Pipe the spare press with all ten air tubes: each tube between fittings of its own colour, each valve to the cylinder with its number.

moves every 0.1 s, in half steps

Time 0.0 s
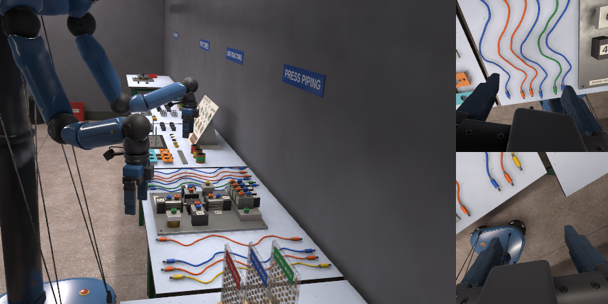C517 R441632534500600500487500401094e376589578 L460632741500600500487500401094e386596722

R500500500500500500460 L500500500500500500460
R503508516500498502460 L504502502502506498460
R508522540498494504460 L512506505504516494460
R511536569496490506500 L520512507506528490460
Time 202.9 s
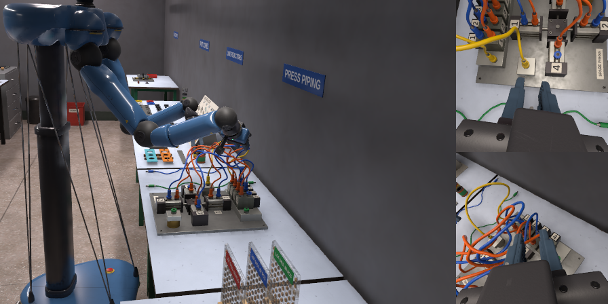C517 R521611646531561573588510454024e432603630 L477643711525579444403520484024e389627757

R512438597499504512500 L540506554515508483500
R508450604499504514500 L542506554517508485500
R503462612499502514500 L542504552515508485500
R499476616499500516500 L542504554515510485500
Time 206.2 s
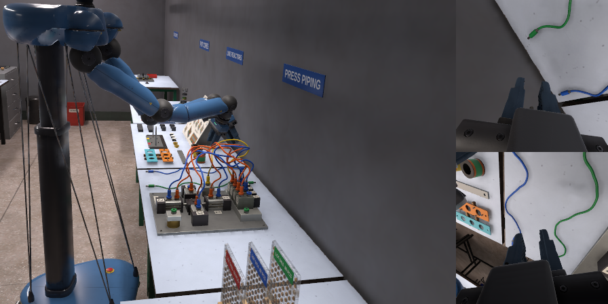C517 R488641746470590533551544426024e435593689 L519645767552584483433552553024e411617768

B484520485
B478527481
B476530479
B478528480
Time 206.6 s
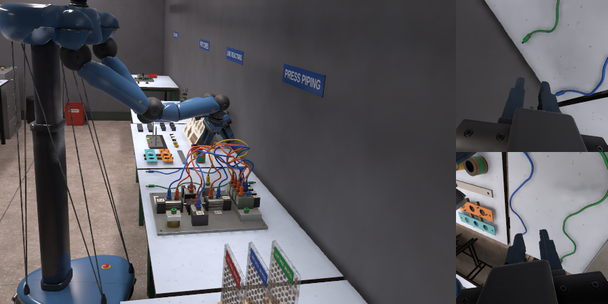C517 R479641749472590534547544423024e425593695 L511645769551584479436553556024e406617774

B483522484
B490512491
hold
hold
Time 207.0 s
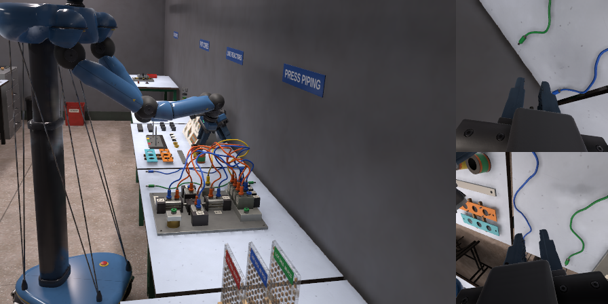C517 R476641751473590535545544422024e419593699 L508645770551583478438553558024e402617779

hold
hold
hold
hold
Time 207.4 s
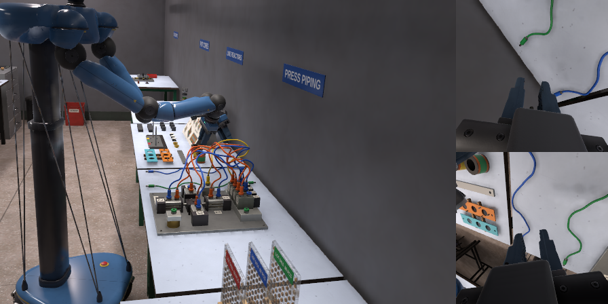C517 R476641750473590535545544422024e419593698 L509645769550584478438553558024e402617778

hold
hold
hold
hold
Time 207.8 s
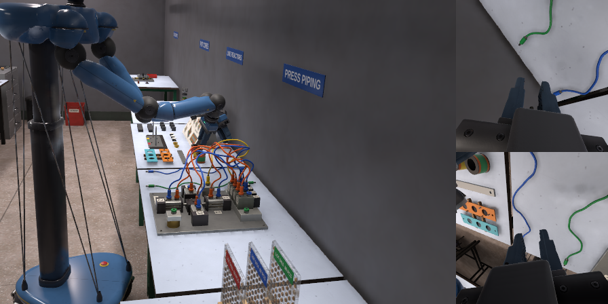C517 R476641750473590535545544422024e419593698 L509645769550584478438553558024e402617778

R498502500 L498502500
R498514502e500516500 L498514502e500516500
R498532502e500534500 L498530502e500534500
R500538500e500542500 L500538500e500542500
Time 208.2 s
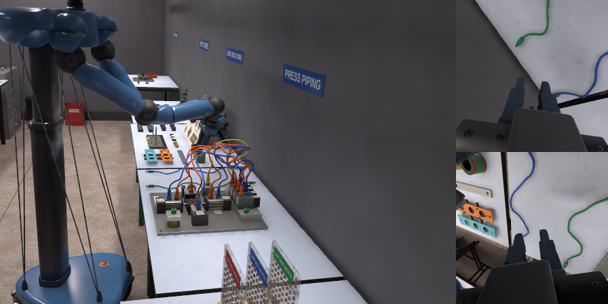C517 R476646751473590535545544422024e419597698 L508650769550584478438553558024e402621778

R502532500e500536500 L502534500e502536500
R502520500e500522500 L502520498e502522500
hold
L498498500
